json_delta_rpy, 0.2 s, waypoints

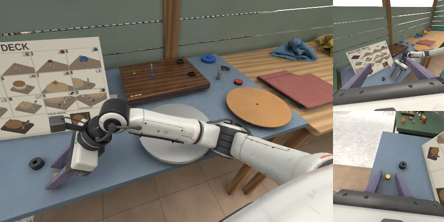R 439 153 22, 13 74 -66, 98 -17 0, 48. L 328 280 348, 65 -67 -35, -71 -70 3, 128. Base. Head -26 44. Camera 144 -37 431, 65 -32 -69, -44 -90 0

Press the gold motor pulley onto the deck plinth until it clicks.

{"right": {"position": {"x": 0.0, "y": -0.2, "z": 0.2}, "grip": 0.06}}
